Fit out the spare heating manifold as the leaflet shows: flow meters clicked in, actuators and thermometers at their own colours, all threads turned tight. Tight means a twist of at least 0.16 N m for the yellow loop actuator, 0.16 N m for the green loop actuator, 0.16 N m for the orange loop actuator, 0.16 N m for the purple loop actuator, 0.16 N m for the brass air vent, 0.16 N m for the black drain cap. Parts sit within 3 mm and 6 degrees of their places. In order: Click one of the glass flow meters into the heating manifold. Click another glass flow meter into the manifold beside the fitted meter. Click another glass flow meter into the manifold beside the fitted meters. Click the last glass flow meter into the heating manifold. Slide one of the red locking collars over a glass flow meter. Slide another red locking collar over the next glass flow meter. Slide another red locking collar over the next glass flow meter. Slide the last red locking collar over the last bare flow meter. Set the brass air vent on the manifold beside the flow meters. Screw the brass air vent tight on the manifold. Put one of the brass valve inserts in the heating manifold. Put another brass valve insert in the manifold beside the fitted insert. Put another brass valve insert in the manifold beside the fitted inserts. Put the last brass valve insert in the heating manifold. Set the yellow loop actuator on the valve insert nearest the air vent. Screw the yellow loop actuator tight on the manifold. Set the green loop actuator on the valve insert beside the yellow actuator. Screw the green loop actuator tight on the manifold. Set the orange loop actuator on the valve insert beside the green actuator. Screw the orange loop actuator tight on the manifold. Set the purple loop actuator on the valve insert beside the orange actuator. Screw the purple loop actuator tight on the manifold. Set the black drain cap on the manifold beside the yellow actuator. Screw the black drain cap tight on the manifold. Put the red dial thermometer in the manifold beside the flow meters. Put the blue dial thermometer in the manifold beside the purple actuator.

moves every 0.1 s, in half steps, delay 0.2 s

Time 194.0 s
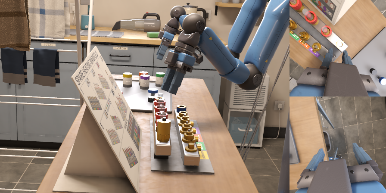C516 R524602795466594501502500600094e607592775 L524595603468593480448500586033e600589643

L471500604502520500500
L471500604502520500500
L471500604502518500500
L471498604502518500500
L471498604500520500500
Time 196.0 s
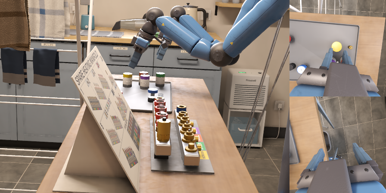C516 R524602795466594501502500600094e607592775 L492600719463593506517500599033e580575684

L490504531
L495502512500504502500
hold
L500500500
hold
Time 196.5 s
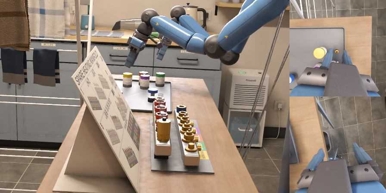C516 R524602795466594501502500600094e607592775 L488602733464593509526500597033e576569690

hold
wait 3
L502504500
L502512502
L502528502
L500542500
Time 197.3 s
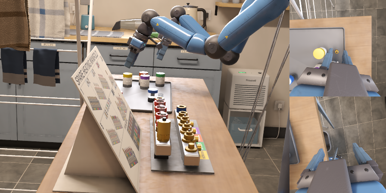C516 R524602795466594501502500600094e607592775 L488603733464593510526500597033e576570690

L500548498
L500546498
L500532500
L500514500
L502504500
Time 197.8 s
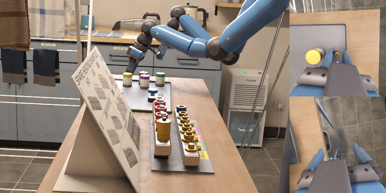C516 R524602795466594501502500600094e607592775 L488614733464593510526500597033e578571689

hold
hold
L500500500500500500467
hold
hold
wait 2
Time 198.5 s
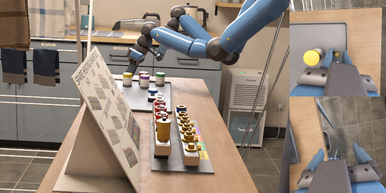C516 R524602795466594501502500600094e607592775 L488615733464593510526500597033e578572689

hold
hold
hold
L500490500
L500476500
L502452496
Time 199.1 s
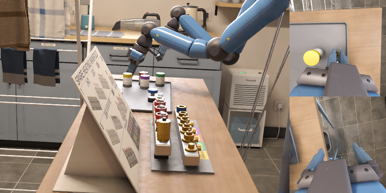C516 R524602795466594501502500600094e607592775 L488615733464593510526500597014e578572689

L505432488500498500500
L508424470500494498500
L515428449500490498500
L523448423500486500500
L528470406500482500500
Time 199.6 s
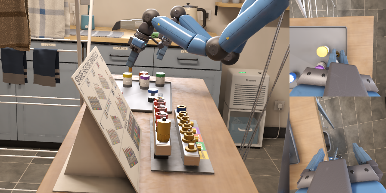C516 R524602795466594501502500600094e607592775 L489599728464593509523500597014e577571688

L531488396500480500500
L531496394498480498500
L531502394498480498500
L531502392498480500500
L533502392498480500500
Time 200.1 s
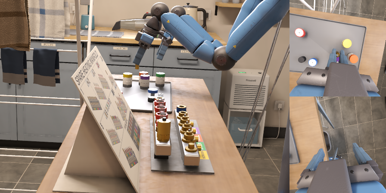C516 R524602795466594501502500600094e607592775 L497593702463593503507499600014e583579678

L533502392500480498500
L533502392500480500500
L533502392498480500500
L533502394498480500500
L531500394500480502500
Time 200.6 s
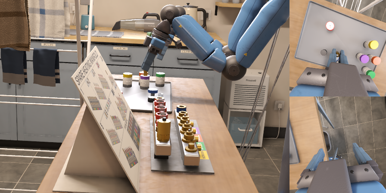C516 R524602795466594501502500600094e607592775 L506593673462592496489499599014e591586666

L533500394500480502500
L533500392498482500500
L533500394498482500500
L533500394500480500500
L533500394500480500500
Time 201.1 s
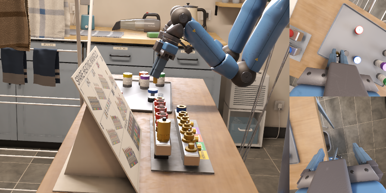C516 R524602795466594501502500600094e607592775 L515593644463592489471499596014e598589656

L533500394498480500500
L533500396498480500500
L533500396498480500500
L533500396498480498500
L533502396500480498500
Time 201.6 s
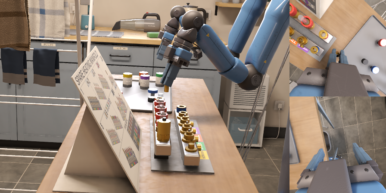C516 R524602795466594501502500600094e607592775 L524594615465592483454499589014e602590648

L533508398500482498500
L531514404500482498500
L525518422500486498500
L520518441500490500500
L512512467498492500500
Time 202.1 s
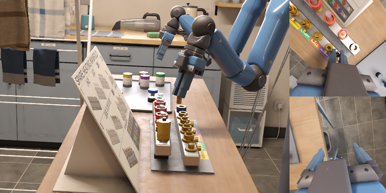C516 R524602795466594501502500600094e607592775 L533596587470593478439500579014e603589638

L505506486
L500502496
hold
hold
hold
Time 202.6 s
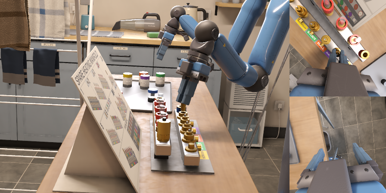C516 R524602795466594501502500600094e607592775 L535599581471593476436500577014e604588636

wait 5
L502502500
L502506500
L500508500
L500508500
L500508500
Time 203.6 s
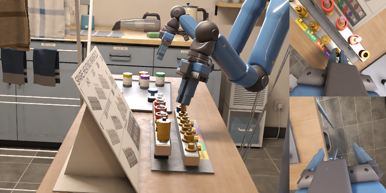C516 R524602795466594501502500600094e607592775 L535599581471593476436500577014e604589636

L500508500
L500506500
hold
hold
L500500500
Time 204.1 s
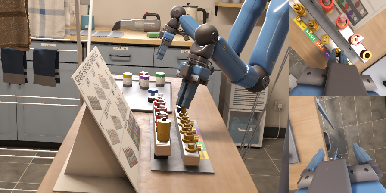C516 R524602795466594501502500600094e607592775 L535601581472593476436500577014e605589637

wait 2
L500506500
L500512500
L500512500
L500510500
L500508500
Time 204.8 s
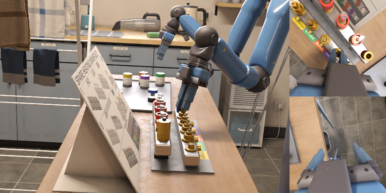C516 R524602795466594501502500600094e607592775 L535603581471593476436500577014e606589637

L500506500
hold
hold
L500500500500500500513
hold
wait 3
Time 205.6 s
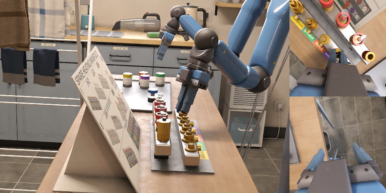C516 R524602795466594501502500600094e607592775 L535605581471593476436500577014e606590638

hold
hold
hold
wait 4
L500492500
L498482502
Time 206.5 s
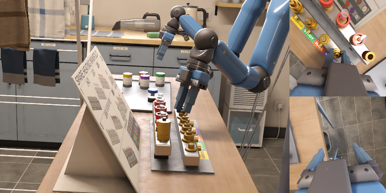C516 R524602795466594501502500600094e607592775 L535605581471593476436500577027e606590638

L495466514500498500500
L490456529500494502528
L480466553500490504500
L471482574500486506500
L466494592499484508500
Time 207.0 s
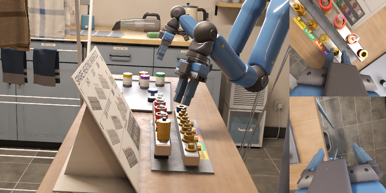C516 R524602795466594501502500600094e607592775 L534598584471592475434500575027e604589638

L463498600501482510500
L461498604505482510500
L461500604509482509500
L463500604511482509500
L463500604514482507500
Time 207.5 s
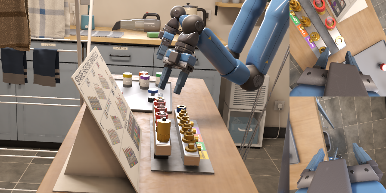C516 R524602795466594501502500600094e607592775 L524596609468590471423494564055e603590648

L463500606516484505500
L461500606516484505500
L461500606518484505500
L463500608520484501500
L465500606520484499500
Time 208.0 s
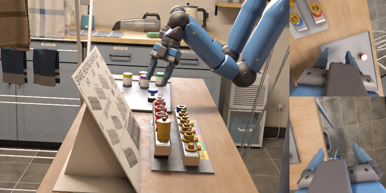C516 R524602795466594501502500600094e607592775 L514596638467592477414482548055e597589656

L465500606520484499500
L463500606518484497500
L463502608518486495500
L465504608518486495500
L465508606518484493500
